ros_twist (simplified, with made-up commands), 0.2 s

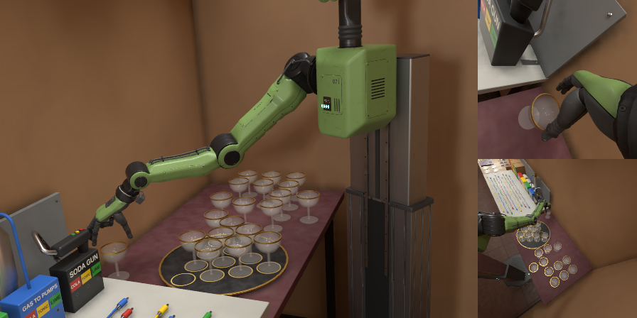R 659 -433 139, -7 -16 -98, 92 -39 0, 93, tips 15 -7 124, 24 101 125, 7 101 125, -10 40 66. Base. Camera 1141 994 774, -54 -79 -28, -81 58 -8

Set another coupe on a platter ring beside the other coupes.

twist: {linear: {x: 0.000, y: -0.001, z: -0.015}, angular: {x: 0.00, y: 0.00, z: 0.00}}
gripper: {position: 0.093}
thumb: {thumb_x: 0.000, thumb_y: 0.000, thumb_z: 0.000}
index: {index_x: 0.000, index_y: 0.000, index_z: 0.000}
middle: {middle_x: 0.000, middle_y: 0.000, middle_z: 0.000}
ring: {ring_x: 0.000, ring_y: 0.000, ring_z: 0.000}
cmd_vel: {linear: {x: 0.000, y: 0.000}, angular: {z: 0.00}}
